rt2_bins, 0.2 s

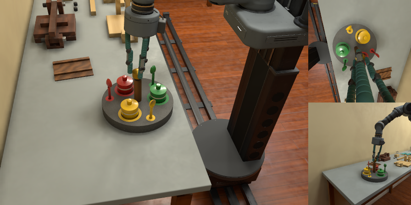R 560 252 1043, 9 9 -99, 74 67 12, 33. Base. Camera 677 1046 1647, -16 -72 -68, -98 19 3

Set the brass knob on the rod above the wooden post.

0 128 128 124 128 128 128 255 128 128 128
